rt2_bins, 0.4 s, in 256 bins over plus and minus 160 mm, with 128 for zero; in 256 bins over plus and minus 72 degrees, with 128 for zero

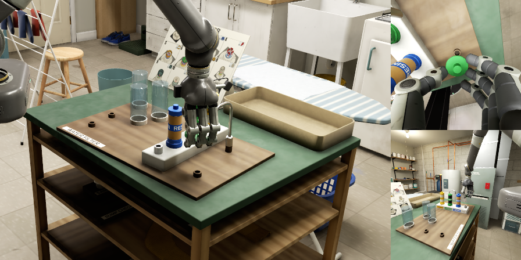R 601 -48 139, 1 0 -100, 15 -99 0, 33, tips 0 -28 175, 30 27 178, 0 29 178, -30 22 177. Base. Camera 280 -1326 754, 22 88 -41, 97 -22 5

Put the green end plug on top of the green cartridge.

0 135 178 179 128 127 147 223 128 123 130 128 130 129 128 132 130 128 129 128 128 128 128
